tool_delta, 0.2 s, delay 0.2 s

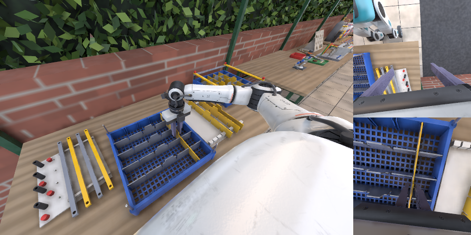R 0 502 399, 0 100 1, 83 0 56, 22. L -464 261 -93, 0 100 0, -78 0 -62, 128. Base. Head -38 44. Camera 559, 0 70 72, 100 0 0

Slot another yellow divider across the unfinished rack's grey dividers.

R502532431500500500500 L500500500 B500500500
